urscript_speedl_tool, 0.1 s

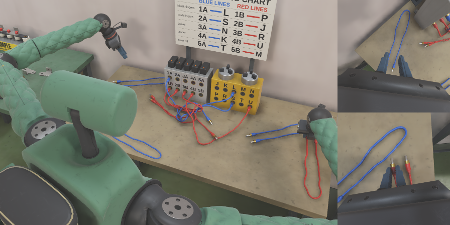R 569 1041 1052, 13 87 47, 96 0 -27, 12. L -262 898 1539, 41 91 8, 20 0 -98, 27. Base. Camera 1076, -2 65 76, 100 3 0

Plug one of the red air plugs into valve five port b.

speedl(in_tool([-0.006, -0.152, -0.126, -0.05, -0.02, 0.08]), a=5) # right
rq_move(255) # right
speedl(in_tool([0.000, 0.000, 0.000, 0.00, 0.00, 0.00]), a=5) # left
rq_move(192) # left
set_base([0.000, 0.000, 0.00])
